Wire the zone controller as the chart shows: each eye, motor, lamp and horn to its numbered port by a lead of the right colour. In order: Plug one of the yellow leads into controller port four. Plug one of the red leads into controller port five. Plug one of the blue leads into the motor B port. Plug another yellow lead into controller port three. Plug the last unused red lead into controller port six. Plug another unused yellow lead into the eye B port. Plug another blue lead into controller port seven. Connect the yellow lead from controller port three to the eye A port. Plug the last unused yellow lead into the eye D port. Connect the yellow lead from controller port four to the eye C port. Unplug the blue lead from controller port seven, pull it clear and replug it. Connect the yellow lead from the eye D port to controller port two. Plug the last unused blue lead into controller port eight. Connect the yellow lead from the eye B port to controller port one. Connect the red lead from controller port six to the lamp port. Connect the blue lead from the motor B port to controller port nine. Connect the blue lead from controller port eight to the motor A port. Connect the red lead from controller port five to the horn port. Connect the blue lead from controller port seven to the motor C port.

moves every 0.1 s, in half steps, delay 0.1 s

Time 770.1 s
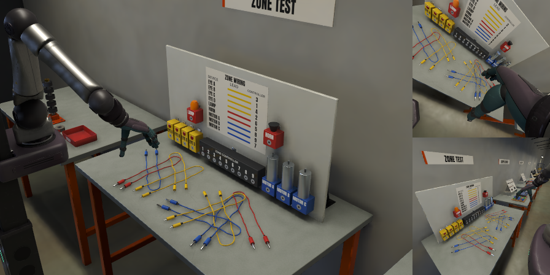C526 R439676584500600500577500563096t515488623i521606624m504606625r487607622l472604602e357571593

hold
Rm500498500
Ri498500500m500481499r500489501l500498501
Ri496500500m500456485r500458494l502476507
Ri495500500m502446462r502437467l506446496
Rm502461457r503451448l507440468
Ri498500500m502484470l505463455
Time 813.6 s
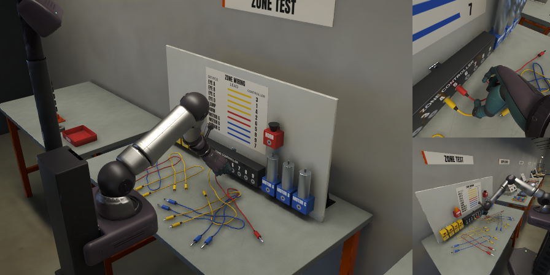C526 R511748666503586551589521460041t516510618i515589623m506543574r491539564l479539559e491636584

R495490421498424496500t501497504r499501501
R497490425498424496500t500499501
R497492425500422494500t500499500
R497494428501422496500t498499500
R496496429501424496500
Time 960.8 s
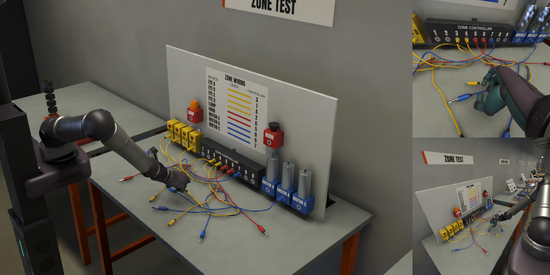C526 R468756648488588546597500526008t518531605i518564607m506543573r490540565l479539558e413648565

R568492493499440499500
R563506492499450499500i499502501
R552518496500464500500
R534518498
R514510499500492500500
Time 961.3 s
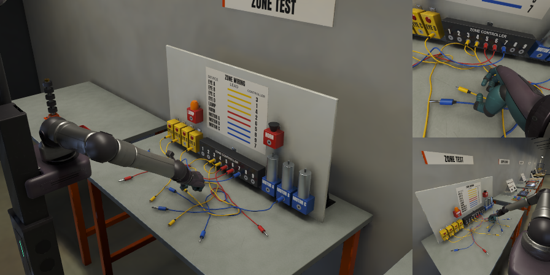C526 R480758646474588539583501555011t518529607i517565608m506543574r490540566l478539560e416665561

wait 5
R499498501
R497498503
hold
hold
hold
R484508521500502500500
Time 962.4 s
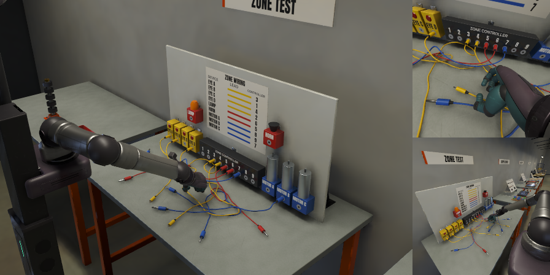C526 R481759647473588539583501556011t518529607i517565608m506543574r490540566l478539560e416665562

R471516539500506500500
R461528553501508499500
R459534555501510499500
R466540544501510499500
R475540534
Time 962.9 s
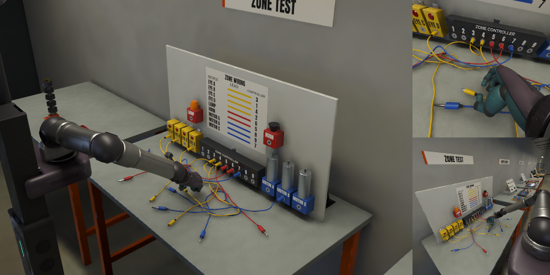C526 R475763655475588540585500552011t518529607i517565608m506543574r490540566l478539560e420665566

R484538521500504500500
R491530510
R495520503
hold
hold
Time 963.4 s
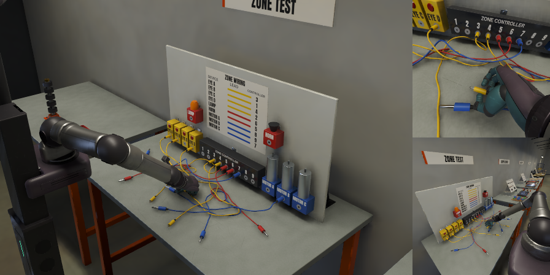C526 R473770658476588541587500550011t518529607i517565608m506543574r490540566l478539560e422668567

Rt500505500i501495500
hold
Ri500495500
Ri500495500
Ri500495500
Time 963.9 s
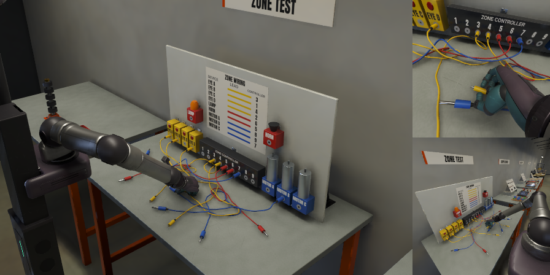C526 R473770658476588541587500550005t518532607i518560608m506543574r490540566l478539560e422668568

R500500500t499503500i501495500
Rt499501499i500498499
Rt500506497i501494497m500500498r500500498l500500498
Rt500510494i502490494m500500497r500500497l501500497
Rt500511494m500500497r500500497
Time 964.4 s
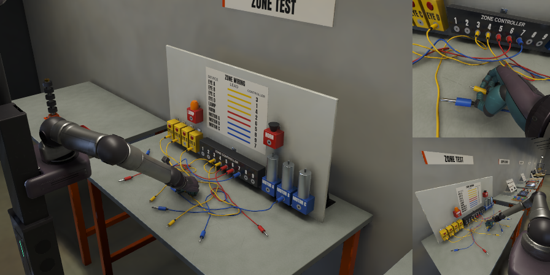C526 R473770658476588541587500550001t518533606i519556608m506543573r490540565l478539558e422669568

Ri502490495m500500497r500500497l501501497
R499500501m500500497r500500497
Rm500500497r500500497l500500498
Rt500511495m500500497r500500497l500500498
R497502500
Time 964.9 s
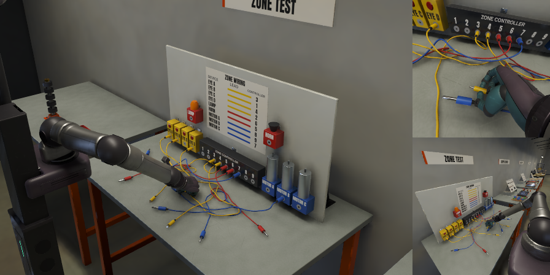C526 R473770658476588541587500550001t518534606i519556608m506543568r490540560l479540554e422669568

Rm500500497r500501497l500501498
hold
hold
R492480506t502516491i503484490m500501499r499502499l500501499
R482460514500504500500t502522486i504479485
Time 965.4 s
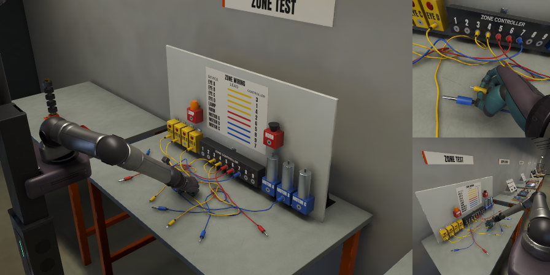C526 R473770658476588541587500550000t518534606i519556608m506543564r490541557l478541552e422668568

R462442536500514500500t503523486m500501499
R439438556500528500500m500501499r500501499
R415440577500542500500i505479484
R400444591500552500500t503523485e534372643
R389446597501560501500e534396664
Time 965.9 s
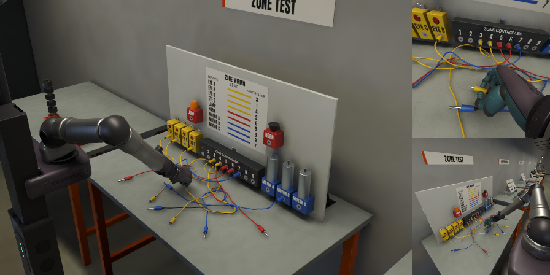C526 R463759668483588545594500535001t518535606i519556608m506545563r490543556l478542551e426646583

R385450599500564500500e531424675
R387452603500568500500e531454688
R394456610499570499500e527482698
R418462625499572499500e522508704
R448472636499572499500e513532699
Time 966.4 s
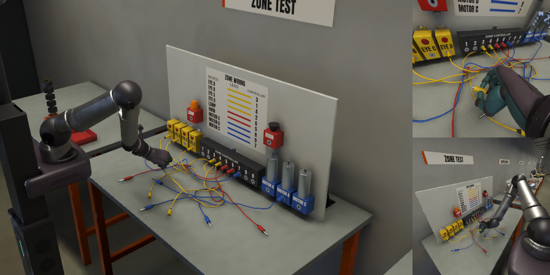C526 R443749691506587549599500488000t518535606i519556608m506545563r490543556l478542551e432636621

R491486645500570500500e505550681
R527498644501570501500e499566657
R559510638501566501500e495576638
R574520627501562501500e491584621
R577530609500554500500e486588608
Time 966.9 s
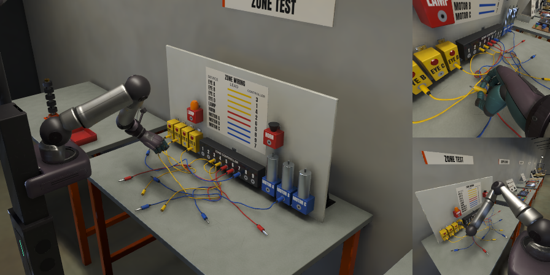C526 R448748722531587539579499439000t518535606i519556608m506545563r490543556l478542551e432649653

R571536592500546500500
R556544566500532500500
R542548546501520499500
R525536523501510499500
hold
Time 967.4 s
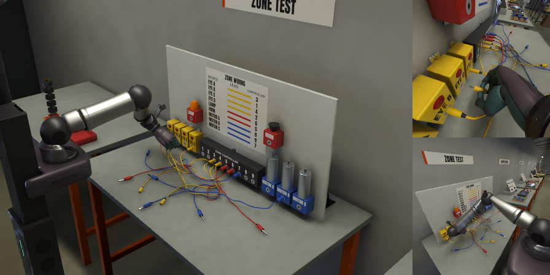C526 R459756736539587531563499423001t518535606i519556608m506545563r490543556l478542551e429664668

hold
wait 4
R500498497
hold
hold
R503498500497502503500
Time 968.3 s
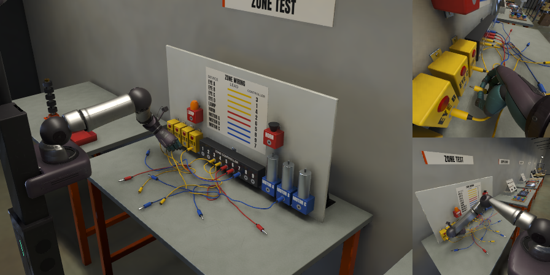C526 R460757736539587531563499422001t518535606i519556608m506545563r490543556l478542551e429665668

R506496502493502507500
R509494505492502509500
R510494506
R509498505
R509498505
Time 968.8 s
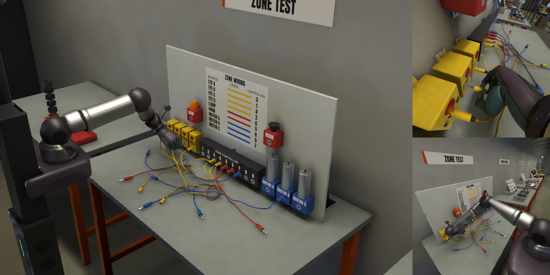C526 R462757737536589527562499421001t518535606i519556608m506545563r490543556l478542551e429665669

R509498505
R509496505
hold
hold
R503498500
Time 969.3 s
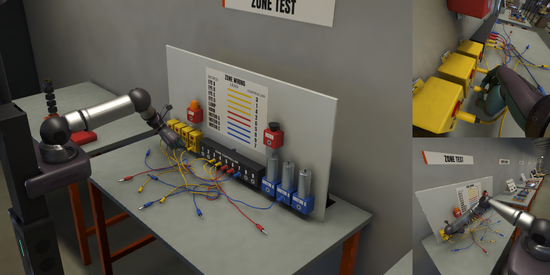C526 R463757739536590527562499421001t517535606i519556608m506545563r490543556l478542551e428666670

hold
hold
R504496504
R509496508
R513496512
R515496513
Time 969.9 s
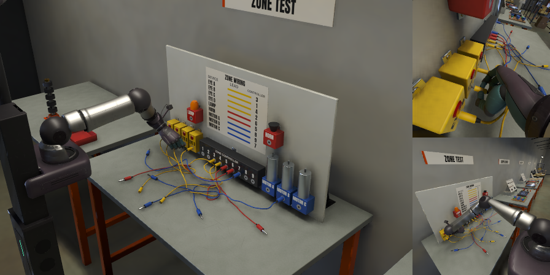C526 R464757739536589527562499421000t517535606i518556608m506545563r490543556l478542551e428666671

R515496513
R516496515
R515496513
hold
hold
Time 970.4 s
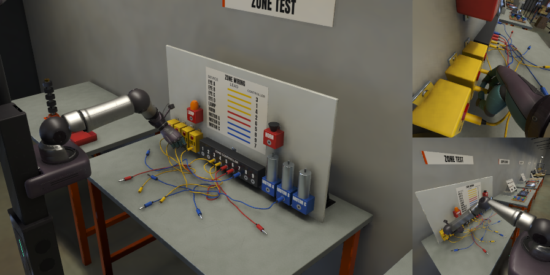C526 R465757741536590527562499421000t516536606i518556608m506545563r490543556l478542551e427667672

hold
R503496503
R497496497t503517490i504483489
R496496496t501506497i501493497
Rt500499500i500501500
Rt500496501i500503500
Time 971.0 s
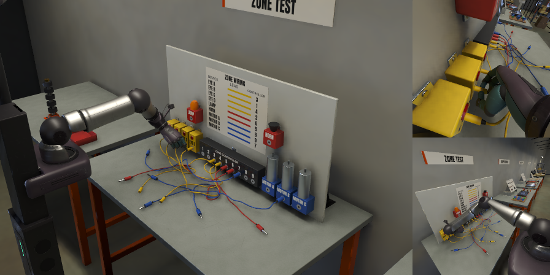C526 R465757740536589527562499421001t516535606i518557609m506545563r490543556l478542551e428667671

Rt500495501i500504500
hold
Rt500500499
Ri499502500m500499502r500499501l500499501
Rt501502499i500502499m500499505r500499502l500500503
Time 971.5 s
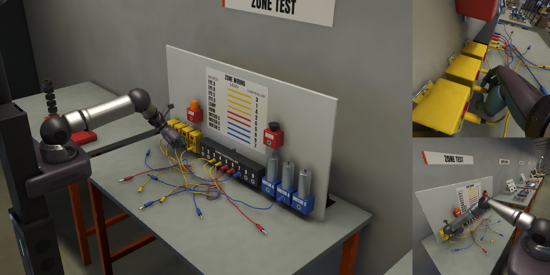C526 R465757741536589527562499421007t516531606i518562609m506545563r490543556l478542551e428667671

Ri500501499m500498507r500498506l501498505
R498498496t501500500m500499507r500499504l500499503
Rm500500506l501498503
R497494495t500495501i499504500r500500502l501499503
R489480488
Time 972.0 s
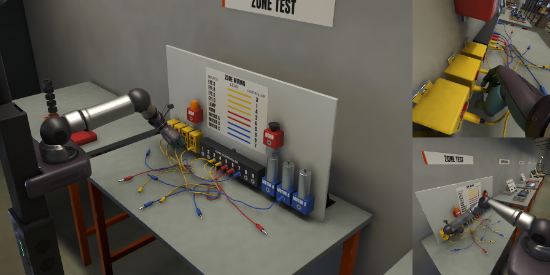C526 R465756740536589527562499421008t517531606i518564608m506543573r490541562l479539557e428666671

R477464477t500496500r500500502
R460450464r500500502l500500502
R448444453r500500502l500500501
R442448448r500500502
R445456451e507456466
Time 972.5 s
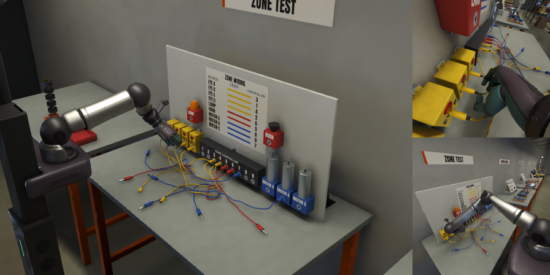C526 R457747734536589527562499421013t517527606i517567608m506544574r490541565l479539559e429657666

R461472463e506476476
hold
hold
hold
hold
B500496500
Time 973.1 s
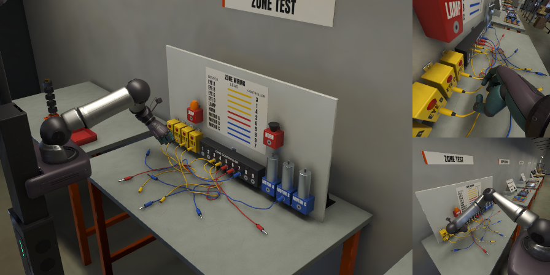C526 R452744729536589527562499421013t517527606i517567608m506544574r490541566l479539559e430653662

B500484500
B500468500
B501455500
B501448500
B501449501
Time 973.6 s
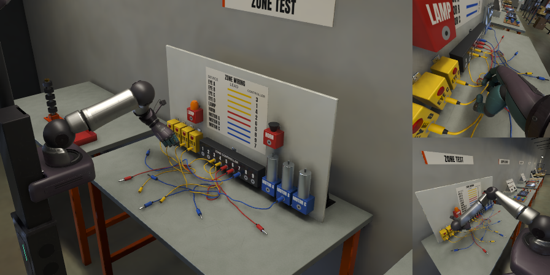C526 R462744718536589527562499421013t517527606i517567608m506544574r490541566l479539559e442653648

B500457501
B500471500
B500487500
hold
hold
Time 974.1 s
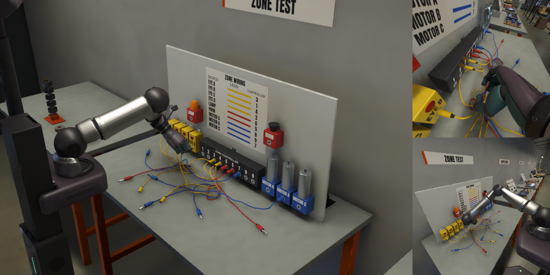C526 R473744705535589527562499421013t517527606i517567608m506544574r490541566l479539559e450653639

hold
hold
hold
hold
hold
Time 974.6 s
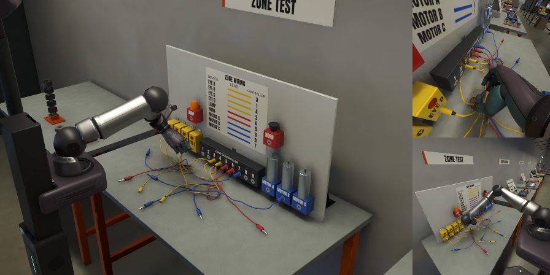C526 R472744706536589527562499421013t517527606i517567608m506544574r490541566l479539559e450653639

R524498470501500501500
R553498440504500504500
R582498407510498506500
R600500391516498509500
R612500383519496512500e533480352
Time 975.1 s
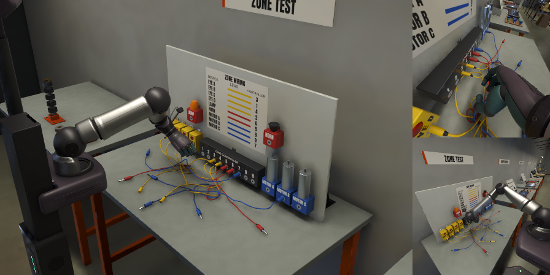C526 R483744694533589531562504422013t517527606i517567608m506544574r490541566l479539559e454649625

R618500383522496514500e525488346
R625498387524496516500e517496349
R628498392524496516500e509506361
R627500402521496513500e504516381
R621504412519498512500
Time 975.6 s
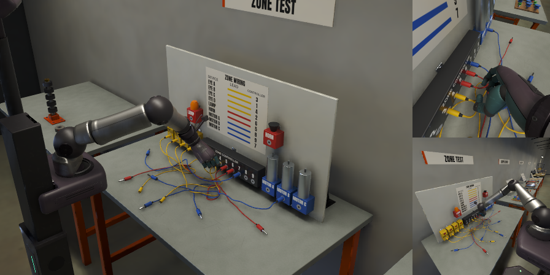C526 R509745672522586545563523426013t517527606i517567608m506544574r490541566l479539559e458649595

R602514428513498509500
R579524444509500505500
R548520465
R520512483503500500500
R505502494
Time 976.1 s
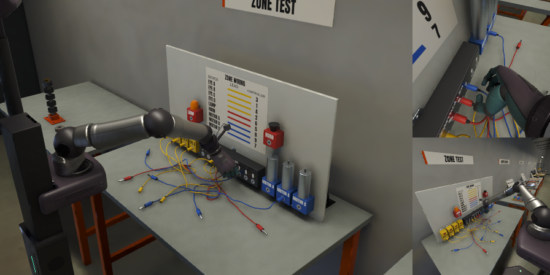C526 R524748662518584551562531428013t517527606i517567608m506544574r490541566l479539559e459654586

hold
R499498499500500500500
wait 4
R497498500
R496498502
hold
R496498502
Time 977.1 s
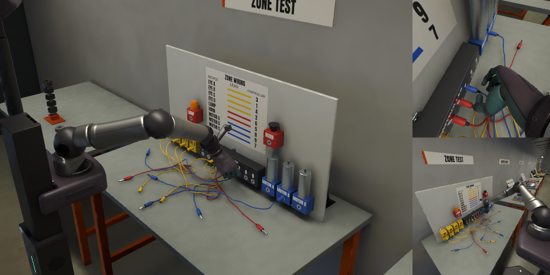C526 R524748662518584551562531428013t517527606i517567608m506544574r490541566l479539559e459654586

hold
hold
hold
R513508512
R525518523
R531532528
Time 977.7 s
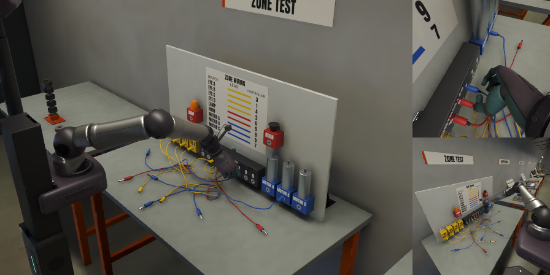C526 R526749663518584552562531428013t517527606i517567608m506544574r490541566l479539559e459656588

R526538525
R516538515
R507532507t500505500i501495500
R501520501
Ri500495500
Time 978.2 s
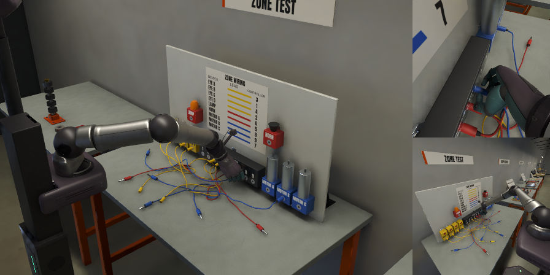C526 R530756667518584551562531428008t517530606i518563608m506543573r490541566l479539559e461662593

Rt500502500i500495500m500500501
Rt500497500i501495500
Ri501494500
Ri500497500
Rt500504499i500497498m500500501
Rt501509497i501494495m500500497r500500497l500500498
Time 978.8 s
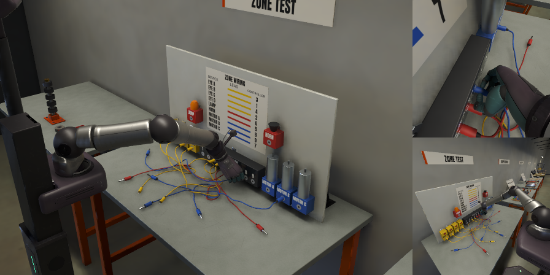C526 R530757666518584551562531428007t517528606i518557609m506543573r490541566l479539559e461662593

Rt501511495i502491494l501500497
Rt501509496m500500497r500500497
R497500500t501509496i502489495m500500497r500500497l501501497
Ri502489495m500500497
Rt502514492i504484490m500500497r500500497l500500498
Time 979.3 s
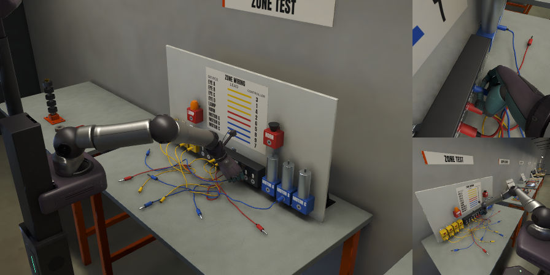C526 R530757667518584551562531428003t518533606i518558608m507544569r490541561l479540555e461662593

Rt502520488i505479485m500500497r500500497l500500498
Rt502521487i505478484m500500497l500500498
Rt502522487i505477484r500501498l500501498
Rm500501498r500501498
Rl500501499
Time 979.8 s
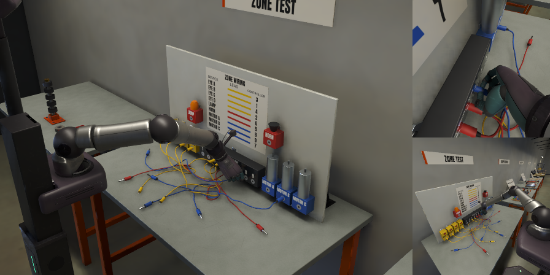C526 R530757667518584551562531428003t518533607i518558609m507544564r490541557l478541552e461662593

R496502499
R493502496t502522486i505477483m500501499r499501499l500501499
R488502492
R485502490
R481502486
R478502483
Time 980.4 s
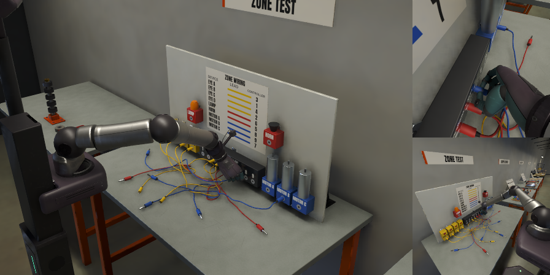C526 R529757666518584552562531428003t519533607i519557609m507545563r490542556l478542551e461662592

R476500482e499500486
R476500482
R476500482
R476500482
R478500483
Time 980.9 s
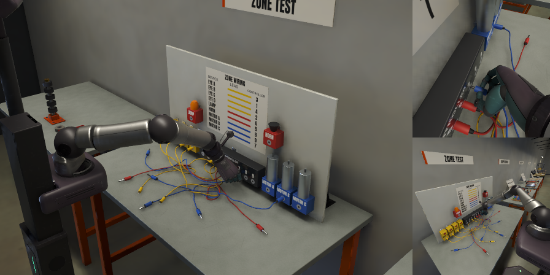C526 R526757664518584551562531428003t519533607i518557609m507545563r490542556l478542551e461660589

R482500484
R485498487t501520487i505479484r500501499
R488498489t500516490i504482487m500500499l500501499
R485498490t499511493i503486490
R487498488t499510494i503487492r500501499
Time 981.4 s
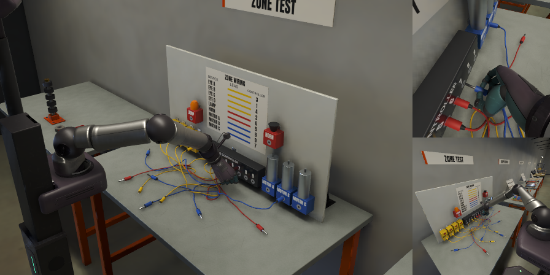C526 R523757661518584551562531428003t519533607i518557609m507545562r490543555l478542550e460659586

R485498487r500501500
R487500488
R487498488
R485498490
R487498491
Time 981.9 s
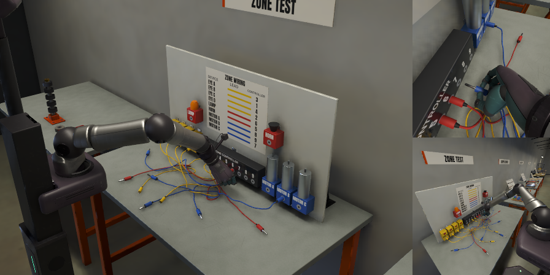C526 R520757658518584552562531428003t518533607i518557609m507545562r490544555l478543550e459657584

hold
hold
hold
hold
R488478492495504490500
R479454484492508482500
